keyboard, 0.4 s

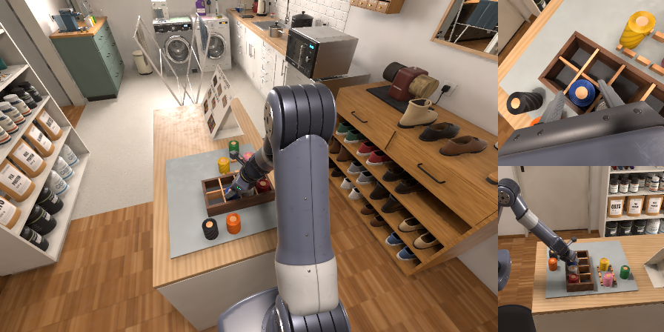R -67 645 529, -51 84 19, 35 0 94, 66. Base. Camera 749, 0 70 71, 100 0 0

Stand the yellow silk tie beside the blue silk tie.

> a20 r30 w66 k3 e1 l8
